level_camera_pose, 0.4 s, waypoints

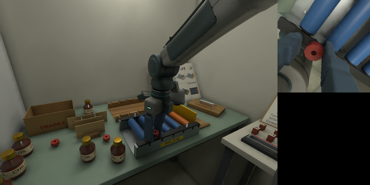R 77 301 392, 0 100 1, 67 -1 74, 38. Base. Camera 377, 1 34 94, 100 -3 0
R519575348500600501567499574038 B500500500

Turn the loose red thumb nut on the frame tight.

R516575349500600501483499598038
